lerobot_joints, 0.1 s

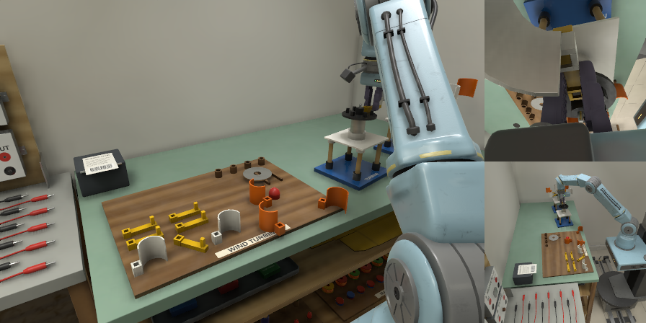R joints 30 46 -23 61 -10 92 2, 535 -413 188, 0 2 -100, -99 -16 0, 13. Torso joints 503. Base. Camera -38 291 417, 80 -43 -42, -48 -87 -3
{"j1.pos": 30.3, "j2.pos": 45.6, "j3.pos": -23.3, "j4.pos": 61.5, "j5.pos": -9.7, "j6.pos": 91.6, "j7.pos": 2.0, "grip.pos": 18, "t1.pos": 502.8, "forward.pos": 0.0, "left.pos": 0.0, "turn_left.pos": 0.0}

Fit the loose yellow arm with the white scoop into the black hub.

{"j1.pos": 30.3, "j2.pos": 45.6, "j3.pos": -23.2, "j4.pos": 61.7, "j5.pos": -9.6, "j6.pos": 91.4, "j7.pos": 2.1, "grip.pos": 10, "t1.pos": 502.8, "forward.pos": 0.1, "left.pos": -0.2, "turn_left.pos": 0.0}
